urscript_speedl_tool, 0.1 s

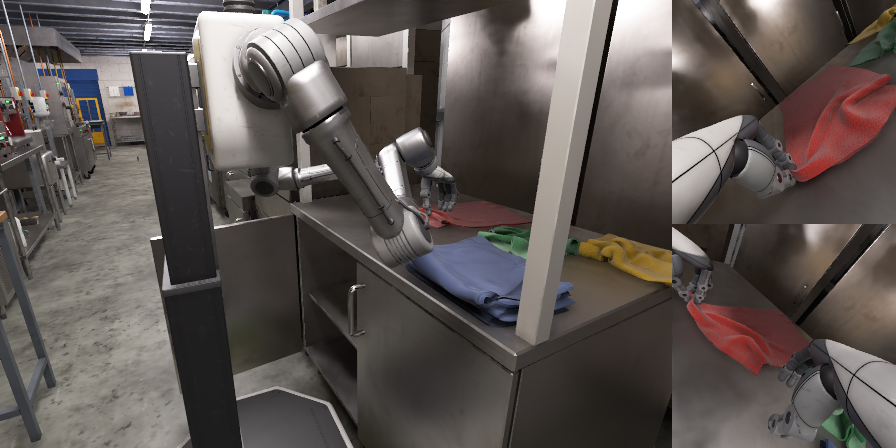R 290 329 1084, 4 100 3, 80 -5 60, 48, tips 13 19 134, 25 83 136, 6 83 136, -11 84 131. L 222 386 1378, 20 98 6, -94 21 -28, 0, tips 17 -40 135, 25 -55 136, 8 -57 136, -11 -51 132. Base. Camera 1280, -1 32 95, 100 2 0

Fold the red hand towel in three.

speedl(in_tool([0.045, 0.029, 0.037, 0.06, -0.01, 0.00]), a=5) # right
rq_move(136) # right
set_thumb([0.000, 0.000, 0.000]) # right
set_index([0.000, 0.000, 0.000]) # right
set_middle([0.000, 0.000, 0.000]) # right
set_ring([0.000, 0.000, 0.000]) # right
speedl(in_tool([0.000, 0.000, 0.000, 0.00, 0.00, 0.00]), a=5) # left
rq_move(255) # left
set_thumb([0.000, 0.000, 0.000]) # left
set_index([0.000, 0.000, 0.000]) # left
set_middle([0.000, 0.000, 0.000]) # left
set_ring([0.000, 0.000, 0.000]) # left
set_base([0.000, 0.000, 0.00])
